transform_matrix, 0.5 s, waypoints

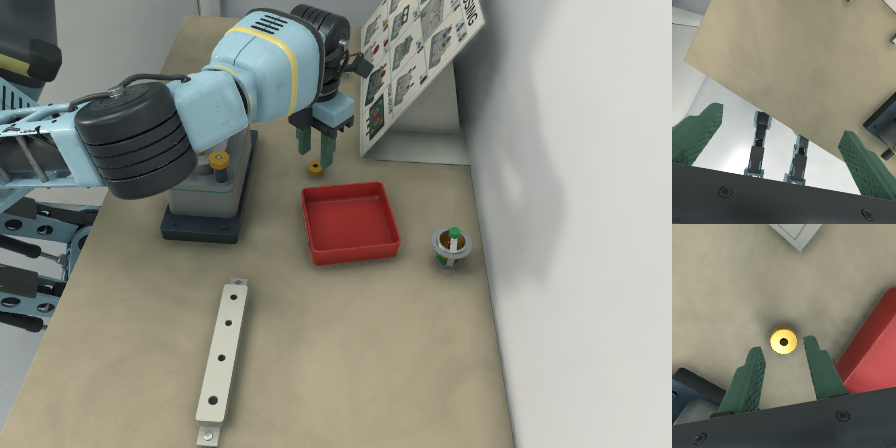R 570 -279 44, 1 0 -100, 48 -88 1, 38. L 471 82 233, 0 0 -100, 0 -100 0, 110. Base. Camera 338 -942 661, 26 61 -75, 94 -33 5
right matrix: 0.876 0.482 0.012 0.570 0.482 -0.876 -0.004 -0.279 0.009 0.009 -1.000 0.044; gripper: 0.038
left matrix: 1.000 0.001 0.001 0.471 0.001 -1.000 -0.001 0.082 0.001 0.001 -1.000 0.233; gripper: 0.110
base: 0.000 0.000 0.000

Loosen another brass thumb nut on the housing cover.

right matrix: 0.855 -0.519 0.011 0.498 -0.519 -0.855 -0.002 -0.306 0.010 -0.004 -1.000 0.128
left matrix: 1.000 0.001 0.001 0.471 0.001 -1.000 -0.001 0.082 0.001 0.001 -1.000 0.234
base: 0.001 0.000 0.000
